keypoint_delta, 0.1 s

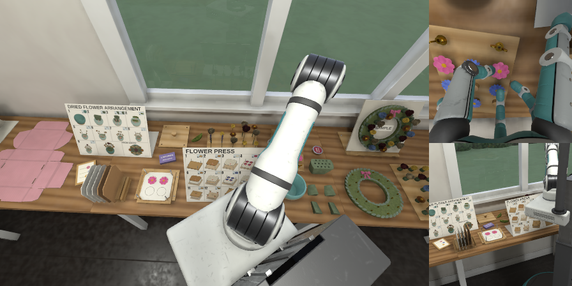R 354 883 576, 0 100 0, -51 0 86, 42, tips 0 -29 146, 109 -35 132, 17 23 147, -17 23 146, -113 -37 129. Base. Camera 943, 0 82 57, 100 0 0

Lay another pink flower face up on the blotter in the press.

R500500500500499500500499500t500500500i504499496m500501500r500500500l500500499 B500500500
